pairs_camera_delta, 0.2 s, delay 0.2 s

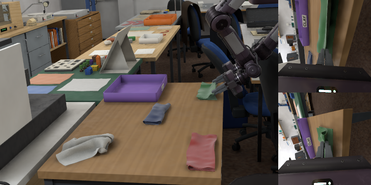R 399 -56 2136, -81 49 32, 54 83 12, 3. L 366 -2 1969, -81 48 34, 54 83 13, 2. Base. Camera 618, -7 -95 -29

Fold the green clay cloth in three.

R: position x=+1 y=+1 z=+0 rotation rx=+0.1 ry=-0.1 rz=+0.4 grip=+4 | L: position x=+2 y=+0 z=-1 rotation rx=+0.1 ry=-0.1 rz=+0.4 grip=+4 | base forward=+0 left=+0 turn_left=+0.0
